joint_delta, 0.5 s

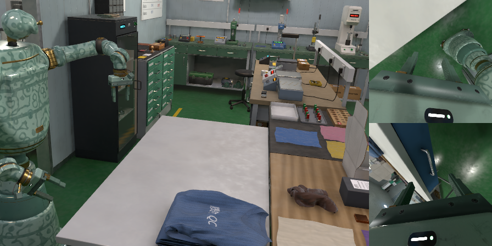R joints -23 36 -10 116 48 -29 -81, 361 -238 807, 70 42 -59, -65 1 -76, 86. L joints 112 53 -104 109 -114 104 -23, 450 258 1081, 1 0 -100, -71 -71 -1, 60. Torso joints 369. Base. Camera 1112 -1409 1599, -18 92 -34, 98 21 5

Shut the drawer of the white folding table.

R418542551564506517517504 B500500500
